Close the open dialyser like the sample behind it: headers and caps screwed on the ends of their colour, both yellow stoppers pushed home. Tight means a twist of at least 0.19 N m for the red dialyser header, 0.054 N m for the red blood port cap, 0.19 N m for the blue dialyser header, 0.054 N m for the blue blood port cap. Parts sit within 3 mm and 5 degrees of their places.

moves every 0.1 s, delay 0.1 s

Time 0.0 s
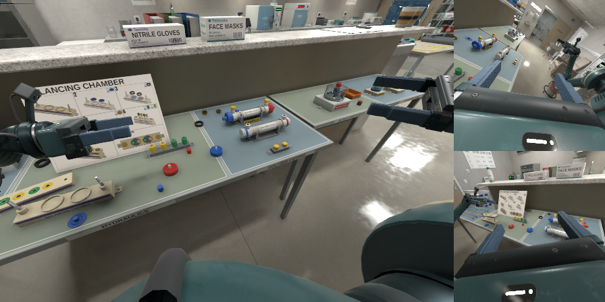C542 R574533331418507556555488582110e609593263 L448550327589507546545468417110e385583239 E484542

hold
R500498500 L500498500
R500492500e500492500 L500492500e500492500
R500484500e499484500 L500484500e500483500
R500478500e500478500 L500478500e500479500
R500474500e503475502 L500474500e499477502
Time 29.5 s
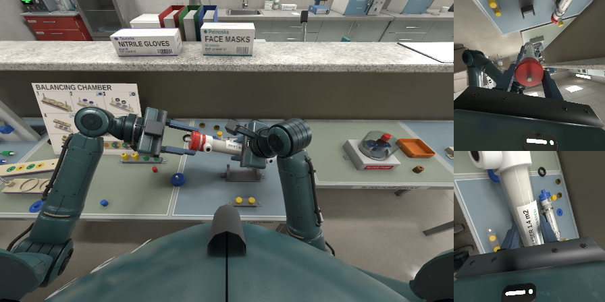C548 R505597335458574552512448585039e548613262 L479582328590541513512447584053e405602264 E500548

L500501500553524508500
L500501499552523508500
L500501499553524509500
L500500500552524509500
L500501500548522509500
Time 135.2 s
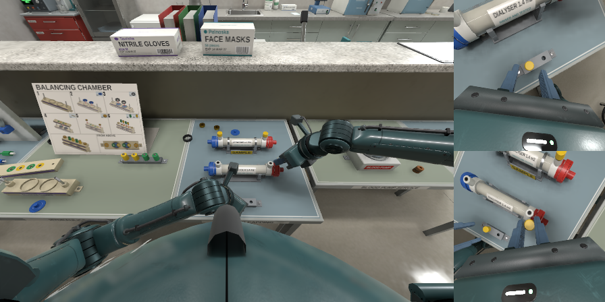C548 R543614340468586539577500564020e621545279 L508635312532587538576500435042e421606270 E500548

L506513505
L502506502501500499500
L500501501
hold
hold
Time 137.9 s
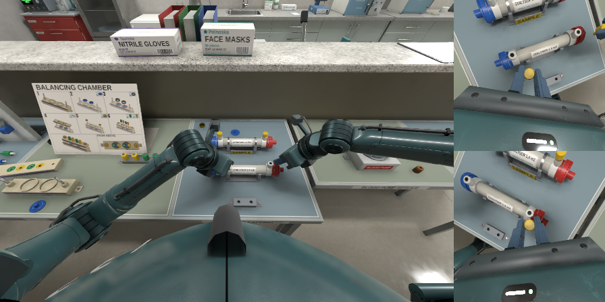C548 R543614340468586539577500564020e621545279 L494613333527587542585499447020e419599280 E500548

L488503514501499500500
L495502506
hold
hold
hold
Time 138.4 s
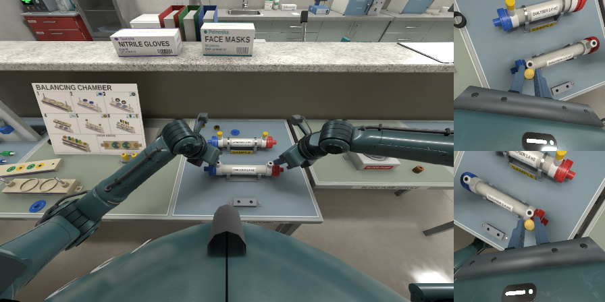C548 R543614340468586539577500564020e621545279 L487614341526587543586500449020e415597281 E500548

hold
R495499506 L505501505
R490499512 L510503510
R489505514 L509508511
R492510512 L507512508
R495510506 L504511504
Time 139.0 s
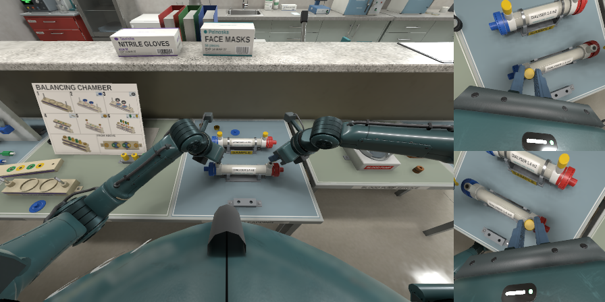C548 R539616345468587539577500564020e618546284 L491617344526587543586500449020e418596282 E500548

R498508502 L501509501
R500507500 L500507500
R501507499 L499507500
R501507500 L499507500
R500506500 L500507500
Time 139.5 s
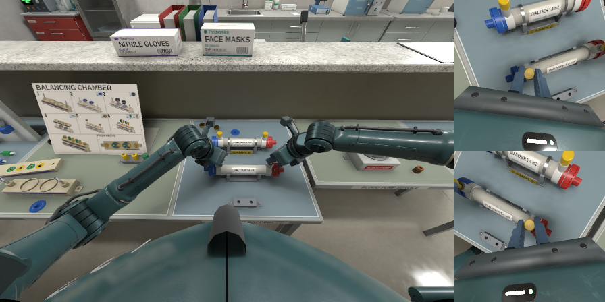C548 R538620346468587539577500564020e616548286 L491621345526586543586500449020e418598281 E500548

R500506500 L500508499
R500507500 L500509499
R500506499
R500505499 L500507498498500501500
hold
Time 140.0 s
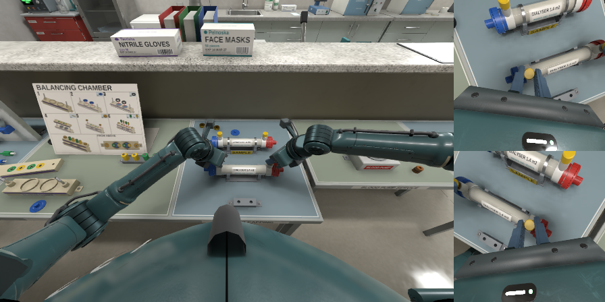C548 R538622346468586540577499564020e616549286 L491623345526586544586500449020e418598281 E500548

hold
R500507500 L500509499
R500510500 L500511499
R500512499 L500513498
R500513499 L500515498
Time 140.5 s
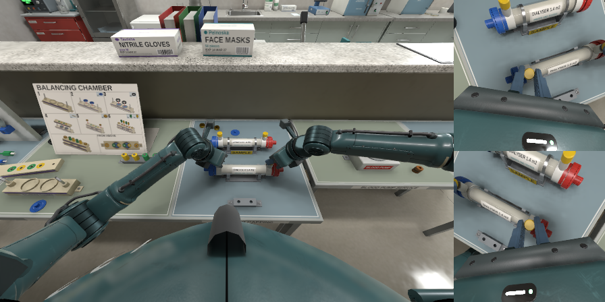C548 R538622347468586540577499564020e616550287 L491623346526586545586500449020e418598281 E500548

R500512499 L500515498e503505495
hold
hold
R501513499 L500517498
R501515499 L499519499
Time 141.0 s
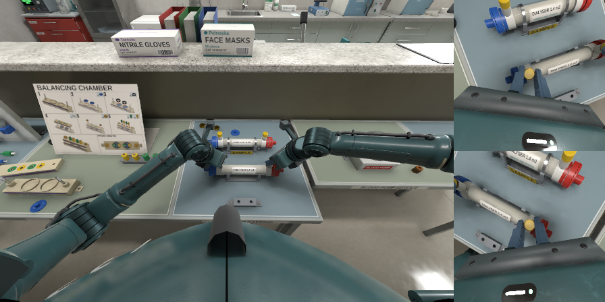C548 R538623347468586540577499564020e616550287 L491623346526585545586501449020e418599281 E500548

R501516499
L499517499
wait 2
R501518499 L499518498
R502519498 L499519499
hold
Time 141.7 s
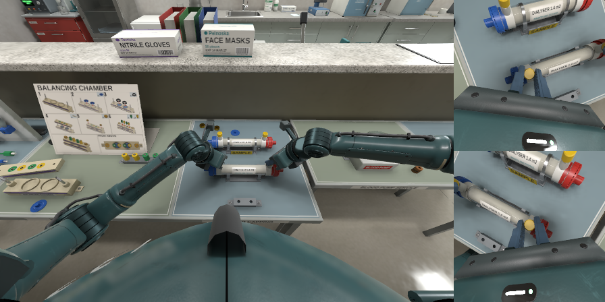C547 R541618348467585541577499563021e618545287 L494619347527585546586500449020e421594281 E500548

L499520499
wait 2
R502515499 L499515499
R501510499 L499511499
R501507499 L500507499
R501505498497500498520 L500505499497500501520
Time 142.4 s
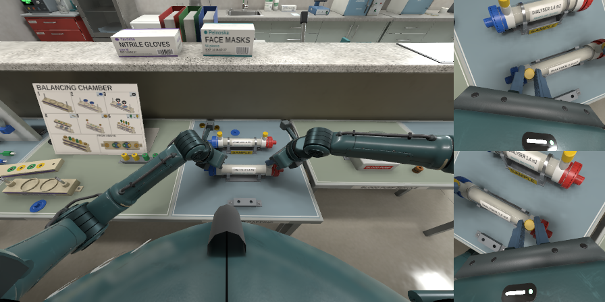C548 R538623347467585540577500564021e616550286 L491624346526586545586500449020e418599280 E500548

R501504499 L500504499
R501502500499500499500
hold
hold
R500500499 L499499499
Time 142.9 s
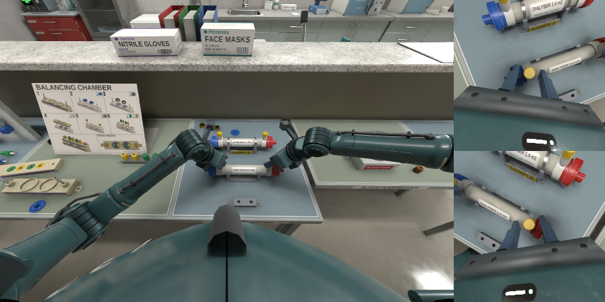C548 R539624346468587539577500563041e616550286 L491625345526587543586500449040e418599280 E500548

R501498498 L499498498
R503492496 L497492496
R506484493 L495485492
R509474488 L492474487
R513466484 L490465483e493495503
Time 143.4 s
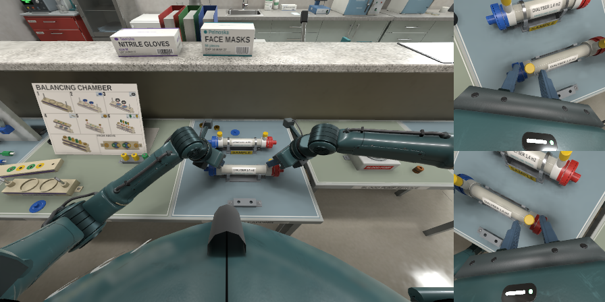C548 R541618343469587539577500564041e618548284 L489620342526587543586499449040e417598280 E500548

R514461482 L489460480e492492505
R514461482 L489462480e486483511
R512468485 L490467483e484479513
R509476489 L492475487e485479512
R506484493 L495484492e490484508
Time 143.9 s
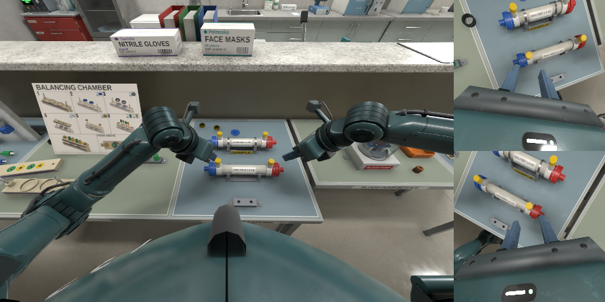C548 R548598335469587539577499564041e626541271 L484599332526587543586500449040e410591284 E500548

R503492496 L497492495
R501497499 L499497498
L500499500
R500500500
hold
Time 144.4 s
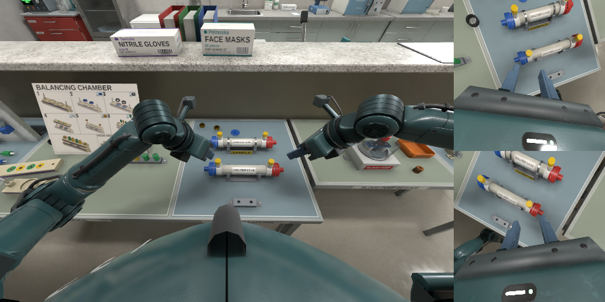C548 R549595333469587539577499564041e628539268 L482596331526587543586500449040e407587286 E500548

hold
hold
hold
hold
hold
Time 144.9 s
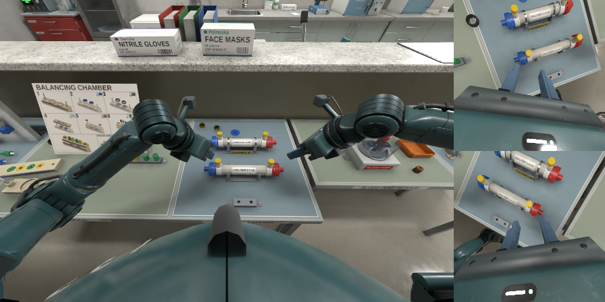C548 R549595333469587539577499564041e628539268 L482596331526587543586500449040e408587286 E500548

hold
hold
hold
hold
hold
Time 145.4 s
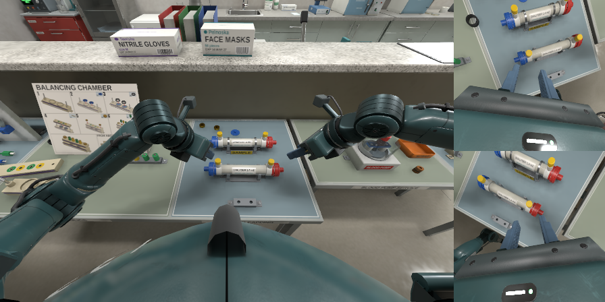C548 R549595333469587539577499564041e628539268 L482596331526587543586500449040e408587286 E500548

done
